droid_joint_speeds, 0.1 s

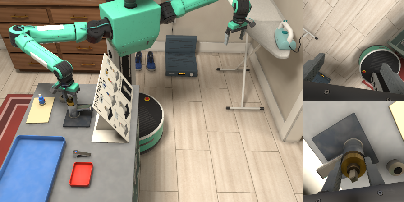R joints 53 103 -53 123 -83 85 -109, 382 -514 123, 0 0 -100, -75 -66 0, 43. L joints 143 70 -126 104 108 -100 30, 510 468 266, 0 0 -100, 0 -100 0, 110. Torso joints 618. Base. Camera 1519 -688 1187, -61 36 -70, 50 87 1

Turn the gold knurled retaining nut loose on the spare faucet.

[-0.03, 0.02, 0.01, -0.02, 0.01, -0.03, -2.14, 0.70, 0.00, 0.00, 0.00, 0.00, 0.00, 0.00, 0.00, 0.00, 0.000, 0.000, 0.000, 0.00]
